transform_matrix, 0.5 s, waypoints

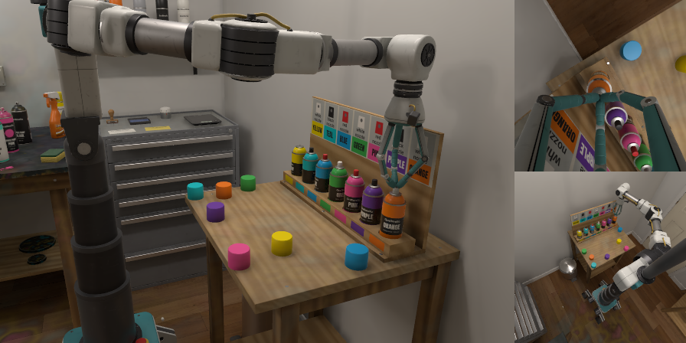R 669 -478 1026, 0 0 -100, -50 86 0, 1, tips 0 -8 198, 6 3 198, -6 3 198. Base. Camera 28 -1172 1364, 36 87 -33, 92 -38 1
matrix: -0.865 -0.502 -0.003 0.669 -0.502 0.865 0.000 -0.478 0.003 0.002 -1.000 1.026; gripper: 0.001; thumb: 0.000 -0.008 0.198; index: 0.006 0.003 0.198; middle: -0.006 0.003 0.198
base: 0.000 0.000 0.000

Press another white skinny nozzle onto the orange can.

matrix: -0.865 -0.502 -0.003 0.669 -0.502 0.865 0.000 -0.478 0.002 0.001 -1.000 1.018; gripper: 0.009; thumb: 0.000 0.004 0.194; index: -0.012 -0.007 0.190; middle: 0.011 -0.007 0.190
